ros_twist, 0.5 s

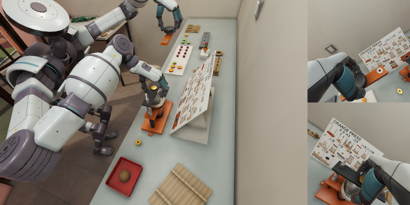R 681 -226 205, 0 -2 -100, 95 -31 0, 66, tips 22 15 153, 34 101 155, 10 101 155. L 766 106 361, 0 0 -100, -95 31 0, 48, tips 21 -23 153, 33 -91 154, 9 -90 154. Base. Camera 755 -737 697, -11 66 -74, 99 4 -11

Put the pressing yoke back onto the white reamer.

right_twist: {linear: {x: 0.000, y: 0.000, z: -0.009}, angular: {x: 0.00, y: 0.00, z: 0.00}}
right_gripper: {position: 0.051}
right_thumb: {thumb_x: -0.005, thumb_y: -0.054, thumb_z: 0.014}
right_index: {index_x: 0.003, index_y: 0.027, index_z: 0.004}
right_middle: {middle_x: 0.000, middle_y: 0.027, middle_z: 0.007}
left_twist: {linear: {x: 0.000, y: 0.000, z: 0.000}, angular: {x: 0.00, y: 0.00, z: 0.00}}
left_gripper: {position: 0.033}
left_thumb: {thumb_x: 0.000, thumb_y: 0.000, thumb_z: 0.000}
left_index: {index_x: 0.000, index_y: 0.000, index_z: 0.000}
left_middle: {middle_x: 0.000, middle_y: 0.000, middle_z: 0.000}
cmd_vel: {linear: {x: 0.000, y: 0.000}, angular: {z: 0.000}}
